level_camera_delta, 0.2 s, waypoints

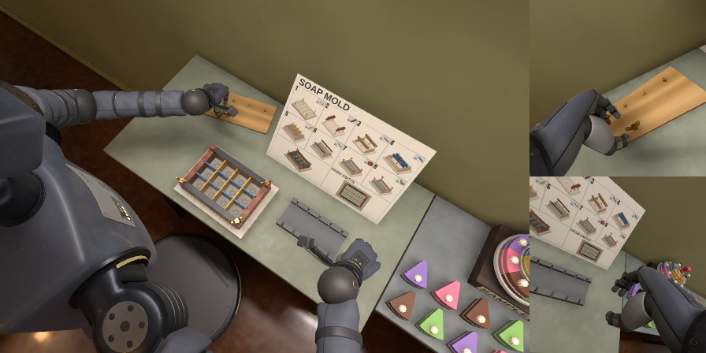R 204 855 131, -1 100 0, 75 1 66, 36, tips 15 21 125, 24 72 126, 6 72 126, -10 40 66, -21 39 59. L -136 996 656, 2 100 7, -31 7 -95, 19, tips 15 -23 124, 15 -71 126, 6 -44 74, -10 -40 66, -22 -39 60. Base. Camera 1054, 1 93 38, 100 -1 0

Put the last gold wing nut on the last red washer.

R500500500t500500500i500500500m500500500r500500500l500500499 L500503500500501500494t500496500i500506500m500500500r500500500l500500500 B500500500
